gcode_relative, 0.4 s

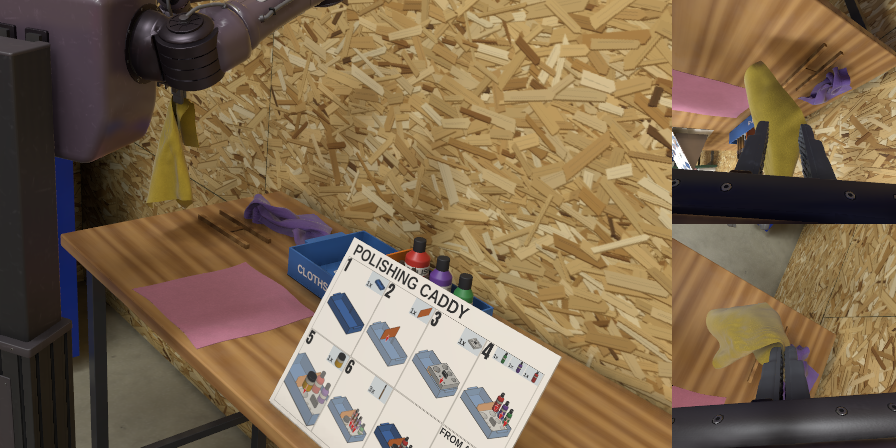R 439 6 335, 49 22 -84, 87 0 50, 2. L 448 171 258, 11 -71 -70, 99 -1 17, 29. Base. Camera -1156 -914 846, 87 30 -39, 36 -93 8

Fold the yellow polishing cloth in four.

T1 G91 G1 X0.0 Y12.6 Z-8.8 A0.0 B0.0 C0.0 S0.0
T2 G91 G1 X-2.2 Y4.2 Z-5.6 A1.4 B0.4 C0.5 S29.2
